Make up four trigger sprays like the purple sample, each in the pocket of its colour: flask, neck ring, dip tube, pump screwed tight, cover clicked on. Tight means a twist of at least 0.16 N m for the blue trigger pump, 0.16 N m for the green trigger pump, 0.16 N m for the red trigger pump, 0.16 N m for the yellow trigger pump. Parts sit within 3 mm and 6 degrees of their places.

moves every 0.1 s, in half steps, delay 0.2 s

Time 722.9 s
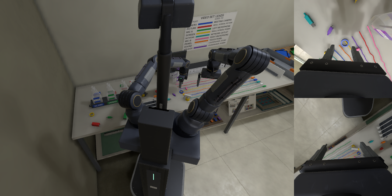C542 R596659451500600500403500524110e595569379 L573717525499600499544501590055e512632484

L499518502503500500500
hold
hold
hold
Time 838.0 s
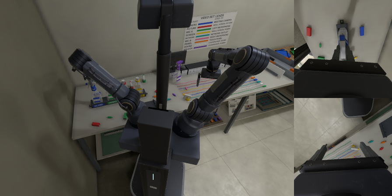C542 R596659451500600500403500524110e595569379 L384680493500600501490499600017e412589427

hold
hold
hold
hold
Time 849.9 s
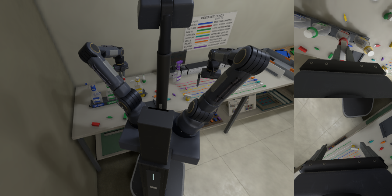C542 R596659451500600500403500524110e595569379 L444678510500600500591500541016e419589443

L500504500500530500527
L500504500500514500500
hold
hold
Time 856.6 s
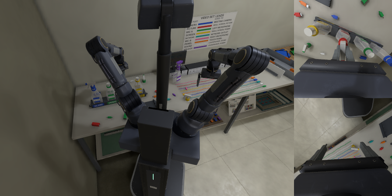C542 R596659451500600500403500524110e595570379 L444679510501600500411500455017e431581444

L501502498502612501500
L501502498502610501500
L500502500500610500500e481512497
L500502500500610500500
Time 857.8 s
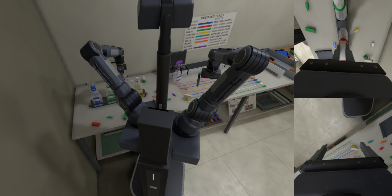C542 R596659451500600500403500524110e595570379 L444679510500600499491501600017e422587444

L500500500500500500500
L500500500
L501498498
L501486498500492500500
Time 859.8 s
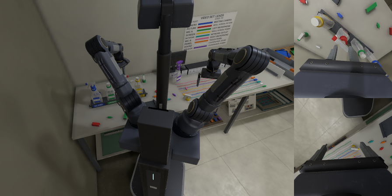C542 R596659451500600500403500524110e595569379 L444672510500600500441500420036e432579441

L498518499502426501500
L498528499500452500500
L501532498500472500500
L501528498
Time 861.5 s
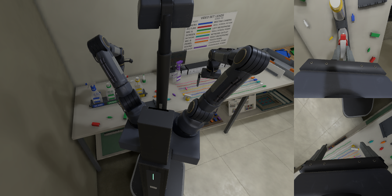C542 R596659451500600500403500524110e595569379 L444679510500600501496501400017e433579444

L501502498500612500500
L501502498500614500500e483510498
L500502500500616500500
L498502499500612500500
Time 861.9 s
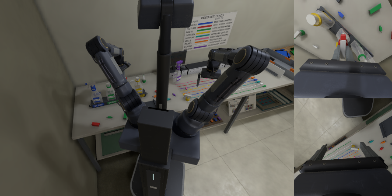C542 R596659451500600500403500524110e595569379 L444679510501600500430501429017e431580444

L498502499500612500500
L501502498500616500500e480510499
L500502500500614500500
L498502499500612500500
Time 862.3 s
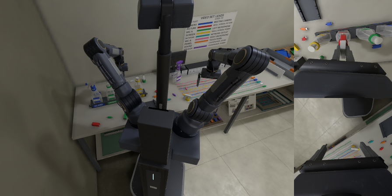C542 R596659451500600500403500524110e595570379 L444680510501600500400501505017e428583444

L500502497502614501500
L501502498502610501500e481514497
L500500500500594500500
L500500500500576500500
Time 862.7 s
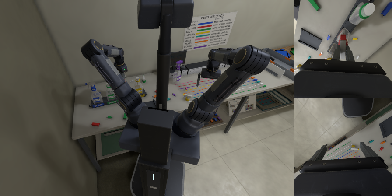C542 R596659451500600500403500524110e595569379 L444680510500600499438501578017e424585444

L500502500502560501500
L500502500502544501500
L500500500500524500500
L501500498500514500500
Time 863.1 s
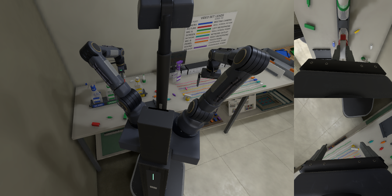C542 R596659451500600500403500524110e595569379 L444680510500600499484501599017e421587444

hold
hold
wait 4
L501500498500508500513
hold
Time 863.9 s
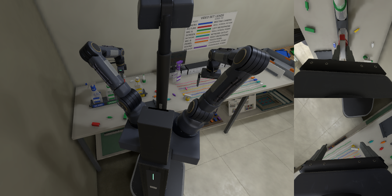C542 R596659451500600500403500524110e595569379 L444680510500600499488501599017e421587444

hold
hold
hold
hold
hold
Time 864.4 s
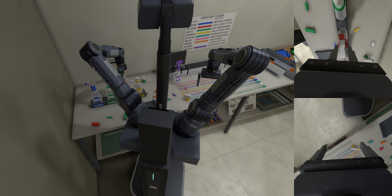C542 R596659451500600500403500524110e595569379 L444679510499600499491501600030e421587444

hold
hold
hold
L498502499
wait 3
L501484498
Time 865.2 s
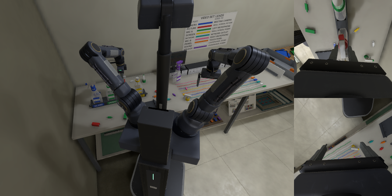C542 R596659451500600500403500524110e595569379 L444680510500600499492501600030e421588444

L504464498500498500506
L520450499501494498500
L541452496500488500500
L577474493500480500500
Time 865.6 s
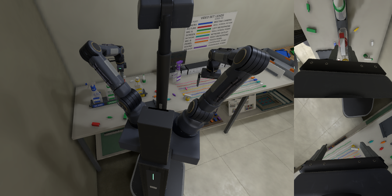C542 R596659451500600500403500524110e595569379 L444674510500600499491501600030e422586442

L610500492500472500500e518502531
L623522490500462500500e518512550
L623530490500454500500e526514559
L620534490500448500500
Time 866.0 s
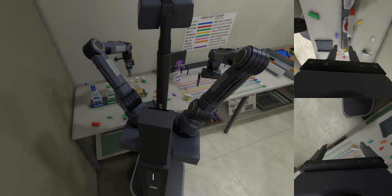C542 R596659451500600500403500524110e595569379 L463670509500600500474500596036e426584444

L620534490500440500500
L611532490501432498500
L610530489501426498500
L606530491501422498500
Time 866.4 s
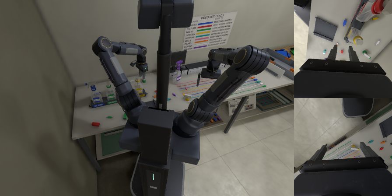C542 R596659451500600500403500524110e595569379 L488677507499600499438500578036e434587458

L602530493501422498500e569516549
L600528491500422500500e573518544
L600528491500420500500e579514537
L597528491501420498500e583512529
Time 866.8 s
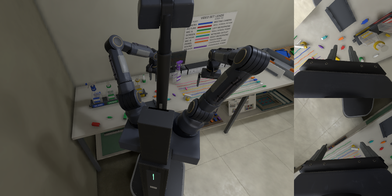C542 R596659451500600500403500524110e595569379 L511684505500600499405500533036e448589469

L600528491501420498500e587514525
L603528491501422498500e592518519
L606530491501426498500e596522514
L609532491501428498500e603526510
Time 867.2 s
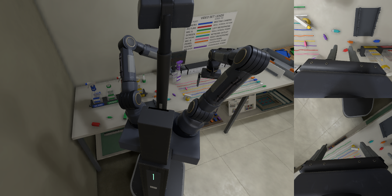C542 R596659451500600500403500524110e595569379 L532689503500600499403499475036e467593476

L613532489500432500500e605532504
L614532490500442500500e605540498
L617536490501450498500e606550494
L617544490501458498500e604560490
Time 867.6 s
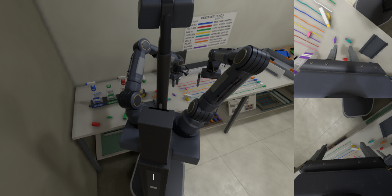C542 R596659451500600500403500524110e595569379 L556696501500600499429499430036e489599478

L613554489501464498500e602570485
L586564492501474498500e583568487
L551566496501482498500e555558492
L524554500501490498500e530540496
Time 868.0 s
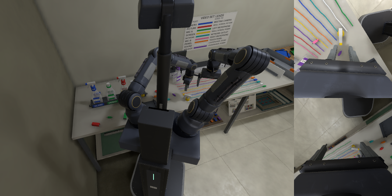C542 R596659451500600500403500524110e595569379 L581706499500600499452499412036e512612476

L507536498e511524502
L500518500
hold
hold
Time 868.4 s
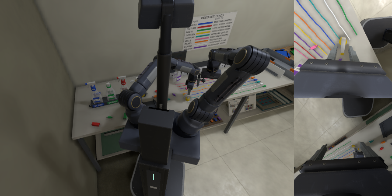C542 R596659451500600500403500524110e595569379 L586716499500600499458499409036e520622475

hold
hold
hold
L496500499
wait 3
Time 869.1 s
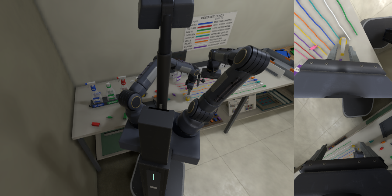C542 R596659451500600500403500524110e595569379 L585716499500600500458500409036e520622475

L496514499
L493530499
L494544500502502501500
L498546499503502500485
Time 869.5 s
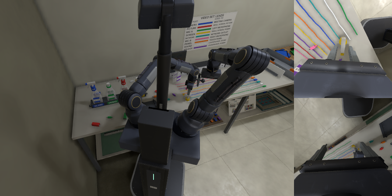C542 R596659451500600500403500524110e595569379 L585717499500600500458500409036e520622475

L500536497
L498520499
hold
hold
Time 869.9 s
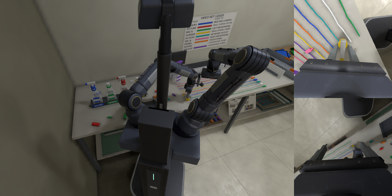C542 R596659451500600500403500524110e595569379 L584726499500600501457500410028e522627476

L500502500500500500487
hold
L500502497
hold
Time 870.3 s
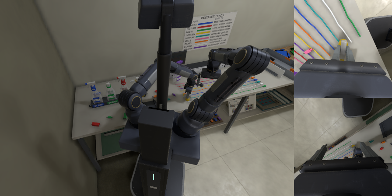C542 R596659451500600500403500524110e595569379 L584727499500600501457500410017e522627476

hold
L498502499
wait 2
L498484499
L496462499500498500500
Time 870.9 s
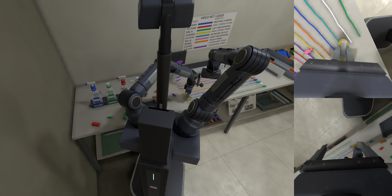C542 R596659451500600500403500524110e595569379 L585727499500600501457500410016e522627476

L477434502500496500500
L452418504500494500500e445428508
L425416507500490500500
L403422509500486500500
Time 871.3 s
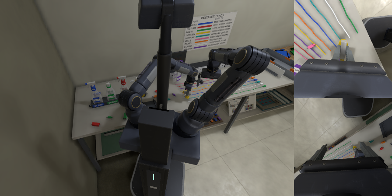C542 R596659451500600500403500524110e595569379 L581716499500600501459501409016e519621476

L390432508499482502500
L384440508499478502500
L383444510499474502500
L384444508499472502500e406440480
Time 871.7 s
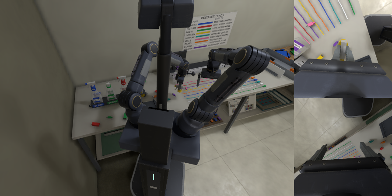C542 R596659451500600500403500524110e595569379 L561700501500600501469501405016e501603476

L383442510499468502500e404444473
L383444510500466500500e411448463
L383444510500464500500e414452455
L383442510499464502500e420458449
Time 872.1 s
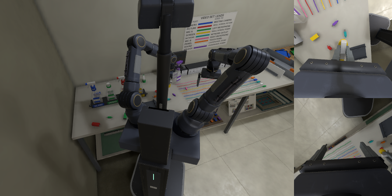C542 R596659451500600500403500524110e595569379 L536688504500600501490501400016e481589472

L383442510499468502500e425462446
L383444510499472502500e431468443
L383444510500476500500e435472441
L384446508499480502500e442478442
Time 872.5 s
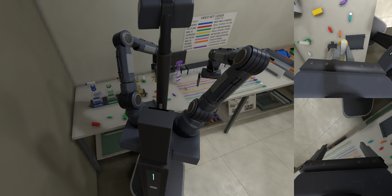C542 R596659451500600500403500524110e595569379 L512675506500600501515501401016e464580461

L384452508500484503500
L393466508502488501500
L417496507500492500500
L442522506499494502493
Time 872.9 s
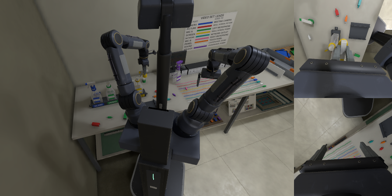C542 R596659451500600500403500524110e595569379 L487664508499600501529501404015e451575449

L472532502499496502493
L490526499
L498516499
L501508498
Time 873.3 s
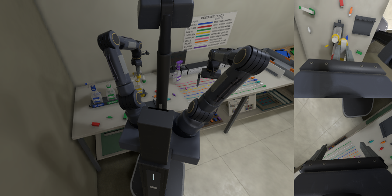C542 R596659451500600500403500524110e595569379 L477668509499600500533500405015e448574446

L501504498
hold
hold
hold
hold
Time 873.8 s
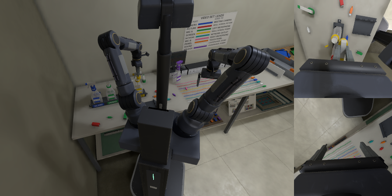C542 R596659451500600500403500524110e595569379 L477669510499600500533500405015e448575447

hold
hold
L501502498
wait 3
L491506516500500503500
L483508535499500507500
L482512540
L486514535
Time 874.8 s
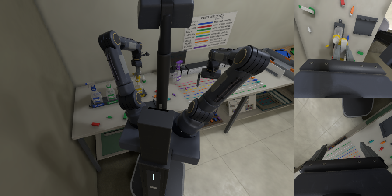C542 R596659451500600500403500524110e595569379 L476670512497600500533501405015e448575448

L490516521
L498518506
L501518498
L500514497
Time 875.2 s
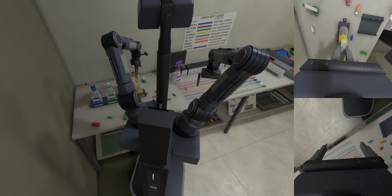C542 R596659451500600500403500524110e595569379 L473673518496600499533501405015e449578454

L498514499
L500514500
L501510498
hold
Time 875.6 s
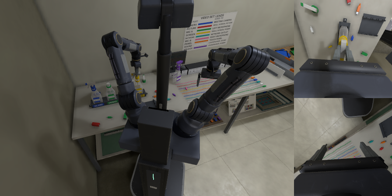C542 R596659451500600500403500524110e595569379 L473676518496600500533501405015e450579456

hold
hold
L498504499500522500500
L500504500500550500500
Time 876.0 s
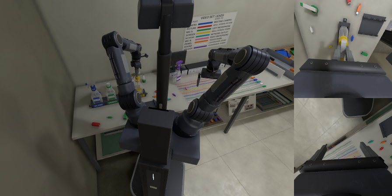C542 R596659451500600500403500524110e595569379 L473676518496600499533501405015e450579456

L498506499500580500500
L498506499500598500500e477506499
L498506499500610500500
L500506500500612500500
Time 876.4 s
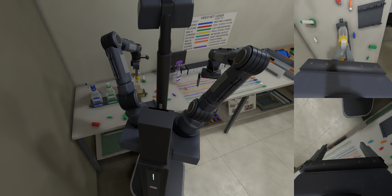C542 R596659451500600500403500524110e595569379 L473676518496600501490501400015e448579456

L501506498500612500500
L501506498500614500500
L500506497500614500500
L500506497500610500500e473514503
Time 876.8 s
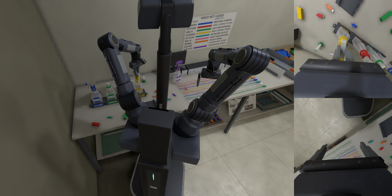C542 R596659451500600500403500524110e595569379 L474676519498600504420501439015e444581455

L500506497500614500500
L500506497499614502500
L500506497499612502500
L500506497499614502500
